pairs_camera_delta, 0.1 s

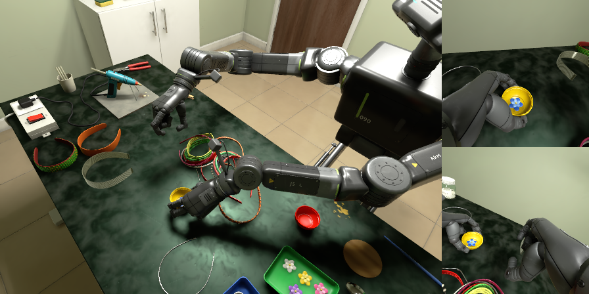R -143 -36 725, -6 91 40, -69 25 -68, 24, tips 16 20 106, 16 74 108, 6 44 74, -10 40 66, -22 39 60. L -108 148 724, -50 22 84, 66 -53 54, 56, tips 15 -13 124, 24 -85 126, 6 -82 125, -10 -43 56, -22 -42 51. Camera 662, 5 -68 -73

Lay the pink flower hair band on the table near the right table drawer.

R: position x=-2 y=-7 z=+4 rotation rx=+0.2 ry=-1.3 rz=+1.1 thumb thumb_x=+0 thumb_y=-1 thumb_z=+0 index index_x=-1 index_y=+1 index_z=+0 middle middle_x=+0 middle_y=+0 middle_z=+0 ring ring_x=+0 ring_y=+0 ring_z=+0 little little_x=+0 little_y=+0 little_z=+0 | L: position x=+0 y=+3 z=+4 rotation rx=-0.1 ry=+0.0 rz=+0.1 grip=-15 thumb thumb_x=+1 thumb_y=-12 thumb_z=-1 index index_x=-1 index_y=+9 index_z=-1 middle middle_x=+0 middle_y=+5 middle_z=-1 ring ring_x=-1 ring_y=+0 ring_z=+1 little little_x=+1 little_y=+1 little_z=+1
